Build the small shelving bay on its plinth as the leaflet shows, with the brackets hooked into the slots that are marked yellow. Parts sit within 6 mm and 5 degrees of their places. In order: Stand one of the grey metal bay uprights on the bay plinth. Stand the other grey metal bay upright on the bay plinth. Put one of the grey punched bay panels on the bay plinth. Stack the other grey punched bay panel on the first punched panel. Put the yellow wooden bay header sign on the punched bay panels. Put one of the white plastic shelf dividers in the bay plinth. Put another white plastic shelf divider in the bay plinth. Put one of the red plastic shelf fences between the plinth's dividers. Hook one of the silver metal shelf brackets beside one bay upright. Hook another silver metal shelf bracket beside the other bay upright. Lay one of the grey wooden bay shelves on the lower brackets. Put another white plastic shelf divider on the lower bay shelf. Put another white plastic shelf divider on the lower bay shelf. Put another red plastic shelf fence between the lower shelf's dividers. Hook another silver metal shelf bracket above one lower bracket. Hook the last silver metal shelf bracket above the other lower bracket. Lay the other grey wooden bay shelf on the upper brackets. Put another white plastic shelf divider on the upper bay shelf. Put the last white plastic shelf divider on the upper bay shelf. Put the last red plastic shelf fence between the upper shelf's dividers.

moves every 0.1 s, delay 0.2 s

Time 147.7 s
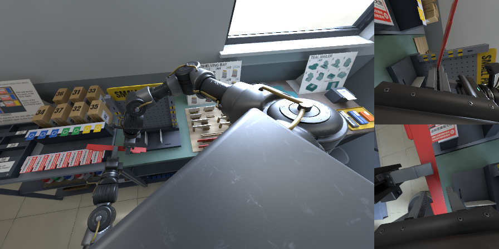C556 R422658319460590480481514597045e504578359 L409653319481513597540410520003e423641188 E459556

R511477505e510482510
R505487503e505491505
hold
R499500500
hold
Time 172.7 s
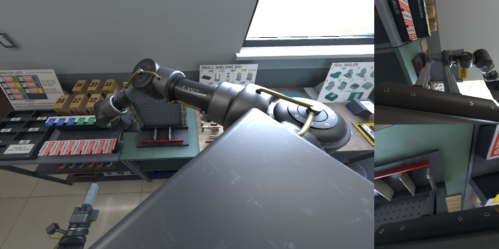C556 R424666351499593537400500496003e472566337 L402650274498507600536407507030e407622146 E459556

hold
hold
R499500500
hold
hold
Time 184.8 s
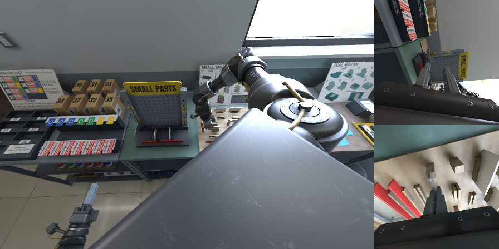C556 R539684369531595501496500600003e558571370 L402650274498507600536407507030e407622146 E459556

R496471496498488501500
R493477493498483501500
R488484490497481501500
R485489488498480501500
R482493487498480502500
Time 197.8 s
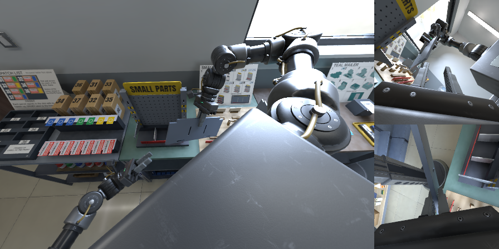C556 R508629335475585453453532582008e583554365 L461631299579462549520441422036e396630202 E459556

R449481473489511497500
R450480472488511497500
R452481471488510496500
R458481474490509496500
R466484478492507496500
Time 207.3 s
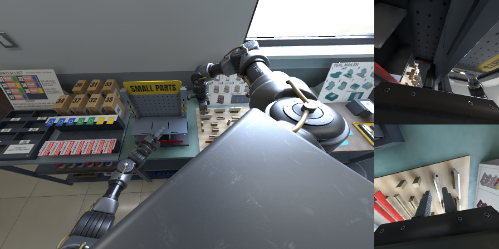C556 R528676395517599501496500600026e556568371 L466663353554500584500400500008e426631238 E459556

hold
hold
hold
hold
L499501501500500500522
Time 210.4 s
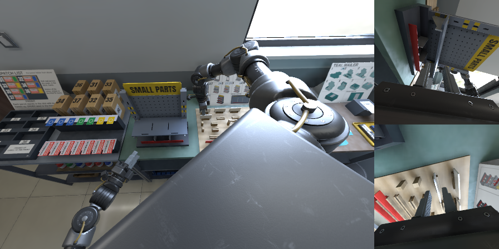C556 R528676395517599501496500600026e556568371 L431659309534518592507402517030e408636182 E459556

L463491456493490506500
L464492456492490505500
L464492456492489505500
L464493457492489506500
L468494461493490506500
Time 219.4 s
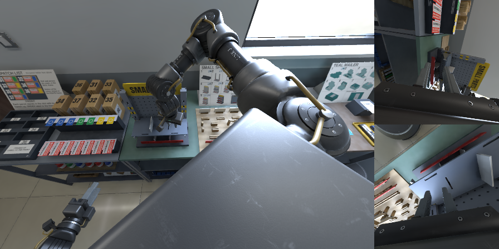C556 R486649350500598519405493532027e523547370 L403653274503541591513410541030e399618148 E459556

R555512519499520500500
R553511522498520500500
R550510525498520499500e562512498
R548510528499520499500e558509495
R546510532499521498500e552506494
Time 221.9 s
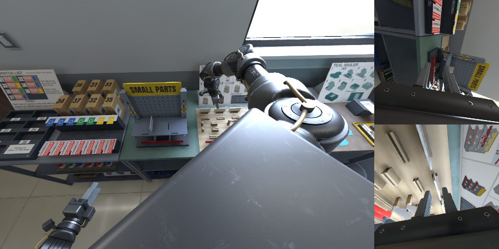C556 R555677411534594502496499600027e554571370 L403653274503542591513410541030e398618148 E459556

R500500500
hold
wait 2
R503509500
R506517500
R509523500
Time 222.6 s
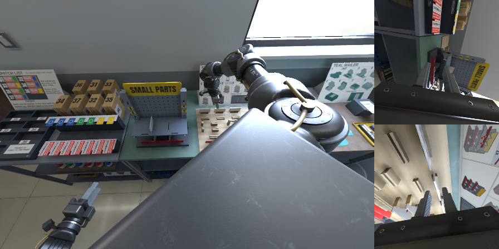C556 R555677411534594502496499600027e554572370 L403653274503541591513410541030e398618148 E459556

R508522501 L500500500
R507520501
R505515501
R503508500
R501503500
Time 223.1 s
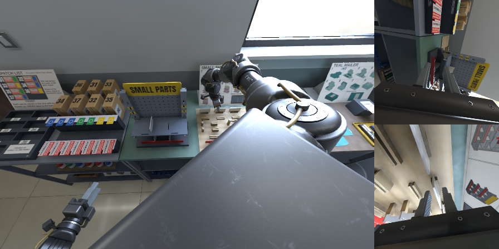C556 R558687411534594502496499600027e550581368 L403653274503542591513410541030e398618148 E459556

hold
R500500499500500500474
hold
hold
hold
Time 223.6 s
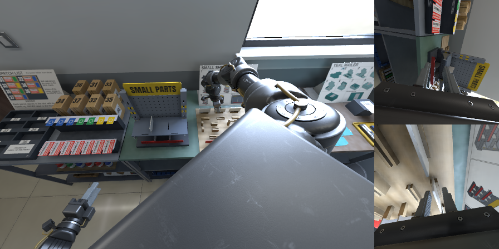C556 R559689411534594502496499600015e550581367 L403653274503541591513410541030e398618148 E459556

hold
hold
R500487501
R500474500500499500500
R497463496499495500500e522463508
R493461487498491501500e529464506
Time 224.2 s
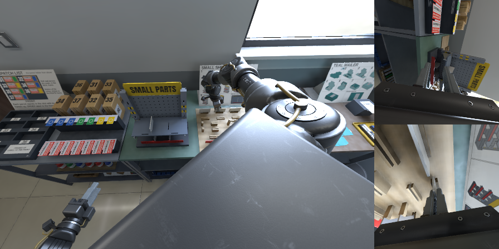C556 R559684411534594502496499600003e553577368 L403653274503542591513410541030e399618147 E459556

R484463475497486501500e533468501
R476468465497482502500e530474499
R470474458497480502500e520479499
R469478455497480502500e513485499
R467482455497480502500e503486501
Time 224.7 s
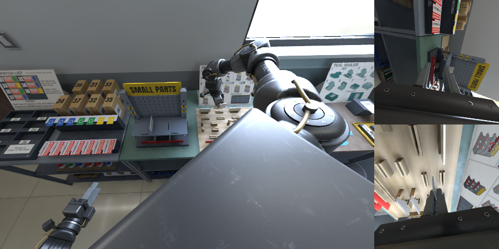C556 R552669401531595506475502597003e567562370 L403653274503541591513410541030e398618148 E459556

R467483456498479502500e494486503
R466485458498479502500e487489504
R465485459499480501500e483496504
R464486461499480501500e477497505
R462487462500480501500e469497506
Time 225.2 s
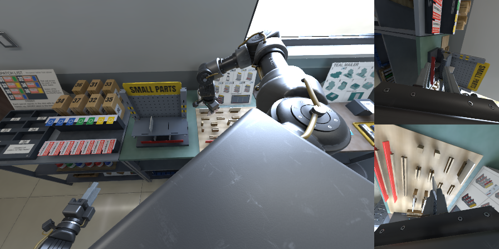C556 R536660380525596514443503582003e565556371 L403653274503541591513410541030e398617148 E459556

R460486465501480501500e459491507
R459486468501480501500e449485505
R458486471501480501500e445483502
R456486473501479501500e440480499
R454486477502480500500e438482494
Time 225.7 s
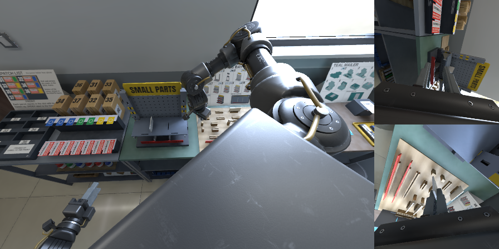C556 R516653362516596522419500558003e544552373 L403653274503541591513410541030e398618148 E459556

R452486481503480500500e438483490
R450487486503480500500
R449489491503480499500
R447494496503480499500
R447499501503480499500
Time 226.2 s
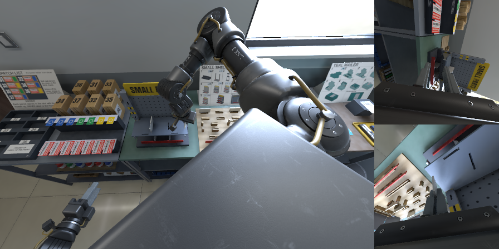C556 R493647353507595530404499527003e516545369 L403653274503541591513410541030e399618148 E459556

R456511503503482499500
R468520505503485499500
R484518504502491500500
hold
hold
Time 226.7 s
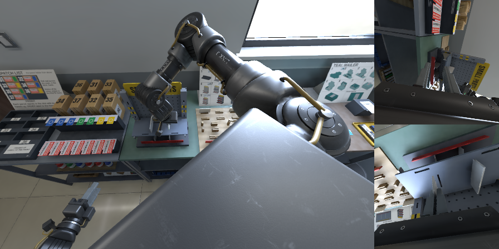C556 R472650354500593536400501498003e504549364 L403653274503541591513410541030e399618148 E459556

hold
hold
hold
R500505501
R501510502501500500500
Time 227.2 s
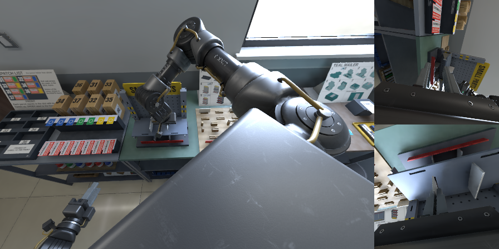C556 R471651354499593536400500496003e504550364 L403653274503541591513410541030e398618148 E459556

R501512502
R501510501
R500508501
R500506500
R500504500
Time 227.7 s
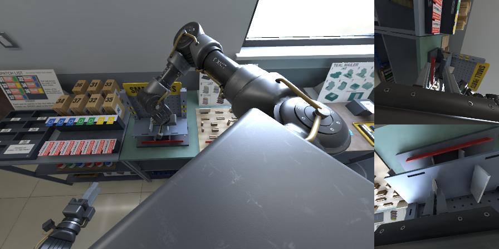C556 R472656354499593537400500496003e504553364 L403653274503541591513410541030e398618148 E459556

hold
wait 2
R500502500499500500510
R500502500499500500507
hold
hold
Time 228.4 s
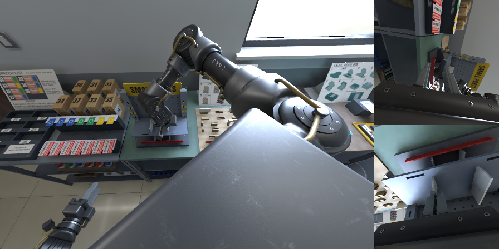C556 R471657355499592538400500496003e503554364 L403653274503541591513410541030e398618148 E459556

hold
R501499500499500500500
hold
hold
hold
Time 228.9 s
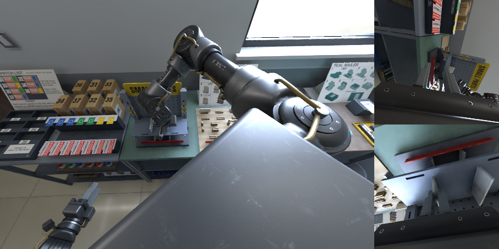C556 R472657355499593537400500496010e504554364 L403653274503541591513410541030e398618148 E459556

hold
hold
R500488495500500500516e495487499
R502476490500501500500
R508470488499506501500
R517476489497513501500e502476500
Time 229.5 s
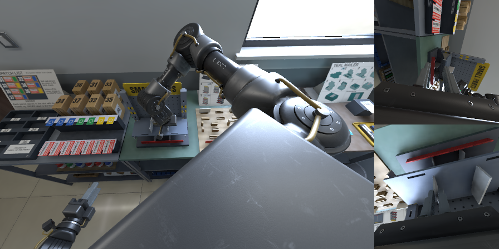C556 R472653353499593537400500497013e503550363 L403653274503542591513410541030e399618147 E459556

R527486494496517501500e509478503
R536497498496519501500e519489508
R542505501495520502500e528500512
R544510501495520502500
R544511501496519502500
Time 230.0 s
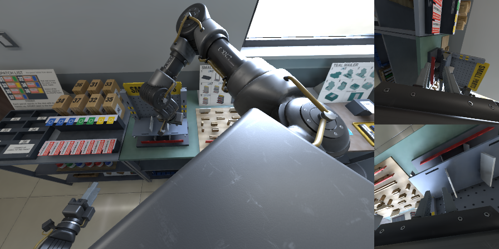C556 R488648350506595530404497527026e510543366 L403653274503541591513410541030e399618148 E459556

R545512501496519502500e545516514
R544512501496519502500e549515512
R545513501496520501500e549514508
R546513501497520501500
R546513499497519502500
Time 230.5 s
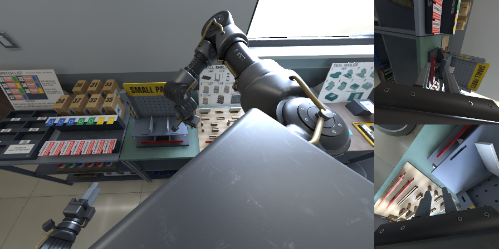C556 R509654351511597521418497557026e532550372 L403653274503541591513410541030e399618148 E459556

R546514499497519502500e559516501
R546513498496520502500e566518496
R547513498497520502500e569519491
R547513498497519502500e569517485
R548515498497519502500e566514480
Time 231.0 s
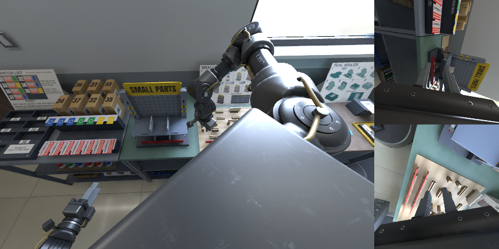C556 R530659350513598512439499579026e561557371 L403653274503541591513410541030e399618148 E459556

R547515498497520502500e563507478
R547516497498520502500
R545518495498520502500
R544521495498519502500
R540525495498519502500
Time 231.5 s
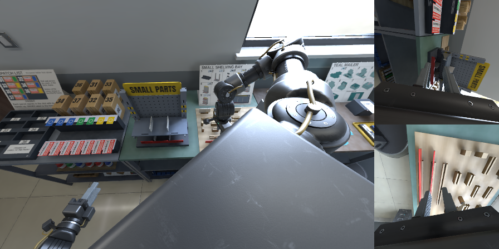C556 R553667349512599503469501595026e591560361 L403653274503541591513410541030e398618148 E459556

R532529496499518502500
R521530497499516502500
R510520499499510502500
hold
hold
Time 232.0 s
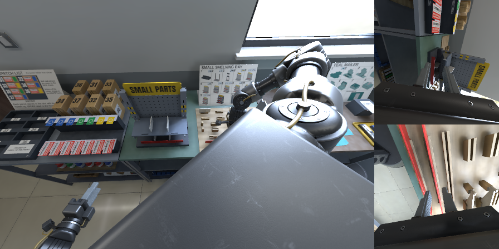C556 R567680347509600497496503600026e600563354 L403653274503542591513410541030e398618147 E459556

hold
hold
R500500500
hold
R500507500
R501519499
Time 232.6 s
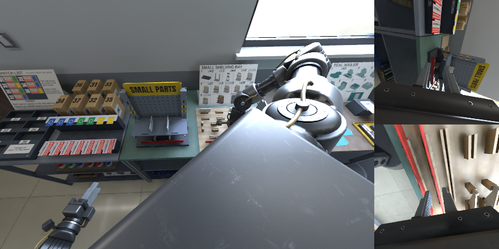C556 R567680347509600497496503600026e600563354 L403653274503541591513410541030e398618148 E459556

R503527499e492517502
R503527499501500500500e494519500
R502519499
R500510500
R500502500
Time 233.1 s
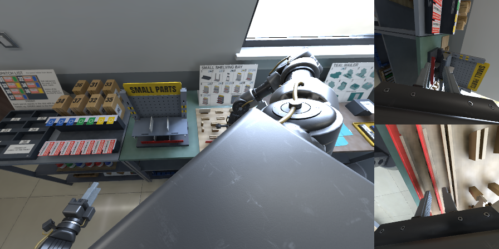C556 R568690347509600498496503600026e597570355 L403653274503542591513410541030e398618148 E459556

hold
R500499499500500500474
hold
hold
hold
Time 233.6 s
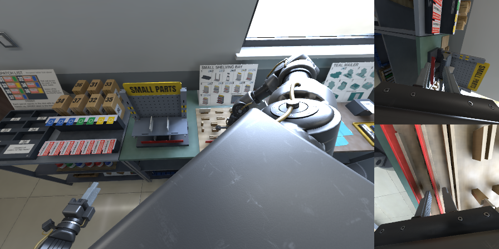C556 R568691347509600498496502600019e597570355 L403653274503541591513410541030e398618148 E459556

hold
hold
hold
hold
R500488500
R499475500
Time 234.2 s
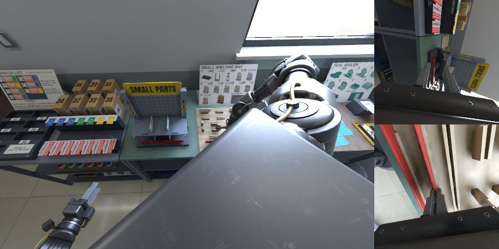C556 R568691347509600498496502600003e597570355 L403653274503541591513410541030e398618148 E459556

R493465498
R485463496499500501500
R470467492
R457474489499499501500
R447480487
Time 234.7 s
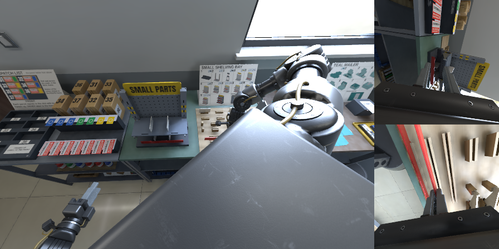C556 R562676345508600498496503600003e601563354 L403653274503541591513410541030e398618148 E459556

R445482487499500501500e454508525
R446483487499500501500e449506525
R447483488e444505523
R446484489e441504522
R446483490501500501500e438501518
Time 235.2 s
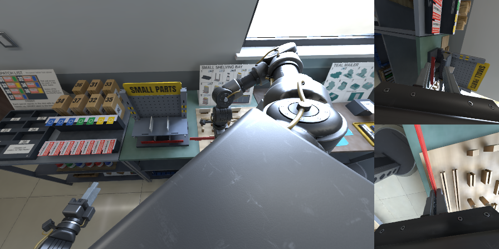C556 R536667339506600497495504600003e579567365 L403653274503541591513410541030e398618148 E459556

R446482492
R446482493
R446482495e433484507
R447482497501500499500e434480504
R446482500e436473500
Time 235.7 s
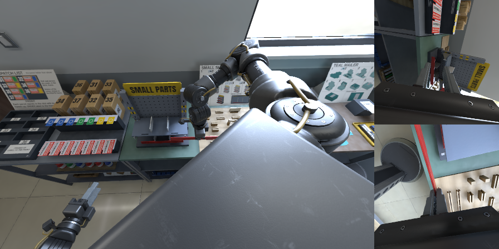C556 R510659335506600498495503600003e548565372 L403653274503542591513410541030e399618148 E459556

R446483501e441473495
R445483505501500500500
R446485507502500499500
R446489511
R448494515502500499500
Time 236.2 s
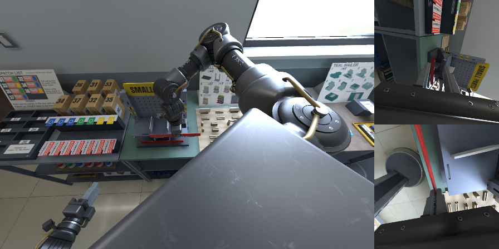C556 R483651337507600500496501600003e520554370 L403653274503541591513410541030e399618148 E459556

R458504518502500499500
R471513518
R485513513
R495506506501500501500
hold
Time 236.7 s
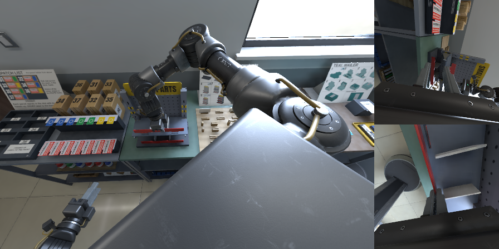C556 R465653344509600502496499600003e507555365 L403653274503542591513410541030e399618148 E459556

hold
hold
hold
hold
R501508501500501499500
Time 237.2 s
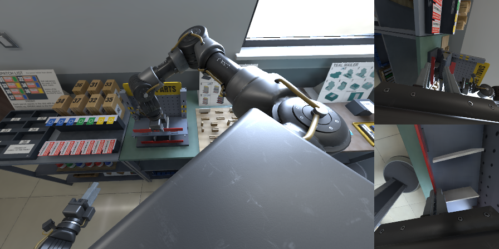C556 R465653344508600502496498600003e507555365 L403653274503541591513410541030e399618148 E459556

R501515501e494507497
R500516500e495509497
R499510500e499505499
R500508500
R501507500
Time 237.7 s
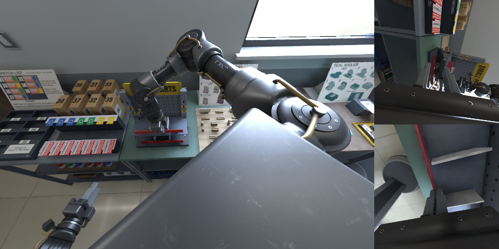C556 R465658344509600502497498600003e505558364 L403653274503541591513410541030e399618148 E459556

R500505500
hold
hold
R500501500500500500510
R500501500500500500507
hold
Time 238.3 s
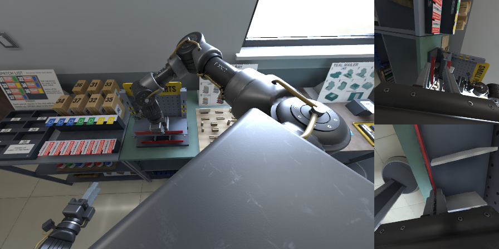C556 R465660345509600502496498600003e505559364 L403653274503541591513410541030e398618148 E459556

hold
hold
hold
hold
R499487499500500500517
R501474499
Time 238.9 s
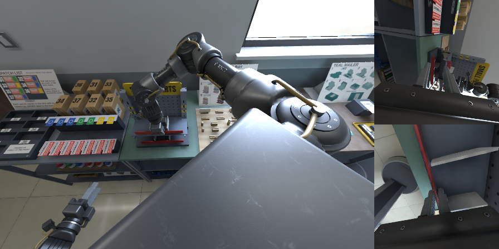C556 R465660345509600502497498600010e505559364 L403653274503541591513410541030e398618148 E459556

R513465502500500499500
R529468505500500497500e520469509
R545479507500500497500e529471511
R553492509500500497500e536483512
R558502510499501496500e543496513
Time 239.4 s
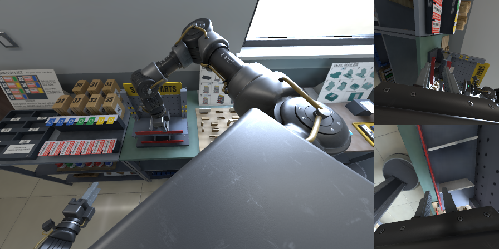C556 R474647346511599503496498600027e513548367 L403653274503541591513410541030e399618148 E459556

R557506511499500496500e543500511
R557510510500500496500
R556511510500500496500
R557513509500501496500
R555513510500500496500
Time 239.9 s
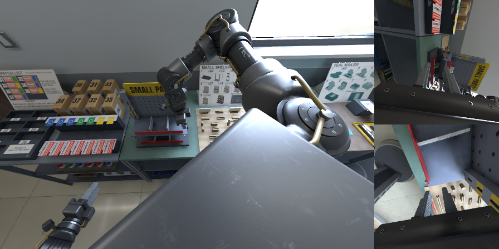C556 R502650351517599502497498600027e534548372 L403653274503541591513410541030e399618148 E459556

R556514511500500496500
R555514512500500496500
R555514512500500496500
R554514512500500495500
R555514512500500495500
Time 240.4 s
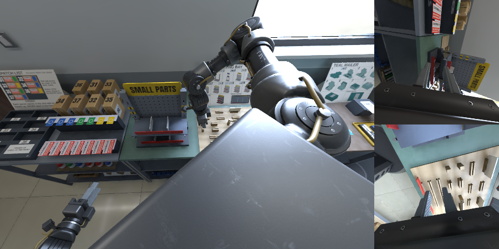C556 R529657356523597502497499600027e557552372 L403653274503541591513410541030e398618148 E459556

R555513513500500495500
R555513514500500496500
R555513514500500495500e543510485
R555513515500500495500e542511483
R555513515500500495500
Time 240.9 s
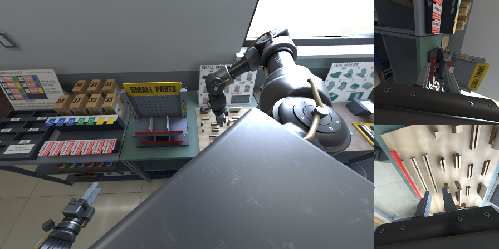C556 R556664363531595501497500600027e578556367 L403653274503541591513410541030e398618148 E459556

R553515515501500495500e531509484
R551517515501500495500e524510486
R541522512500500495500e515514490
R530524509500500496500e503514496
R516517504
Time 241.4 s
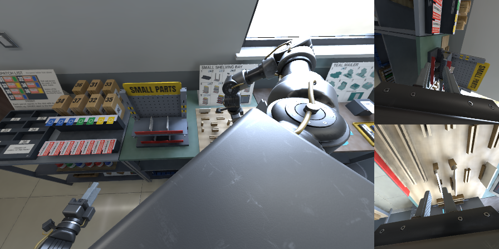C556 R581672370539592501497500600027e592561360 L403653274503541591513410541030e398618148 E459556

R505507502
hold
hold
hold
hold
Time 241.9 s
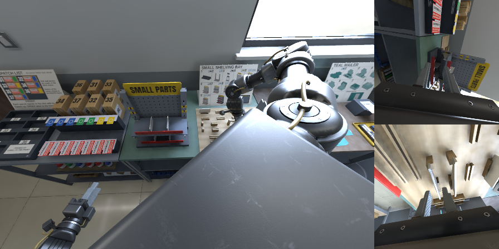C556 R585676371541591501497500600027e592564359 L403653274503541591513410541030e399618148 E459556

hold
R505512500
R510523500
R512527499
R510521500
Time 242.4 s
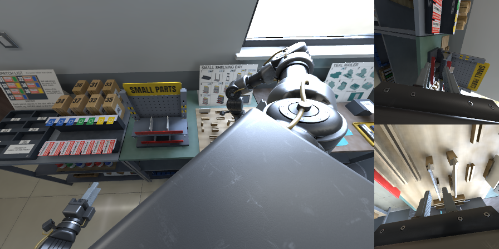C556 R587681371541591501497500600027e591566360 L403653274503541591513410541030e399618148 E459556

R506513500
hold
R500500500
R499499500500499500474
hold
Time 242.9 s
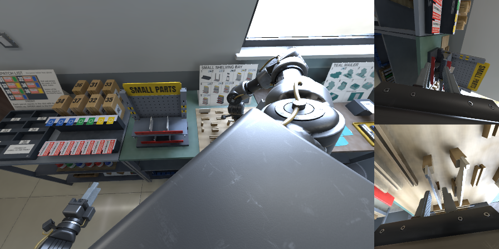C556 R590687371541591501497500600027e590569359 L403653274503541591513410541030e398618148 E459556

R500500500500500500500
hold
hold
hold
R500487500
R500474500
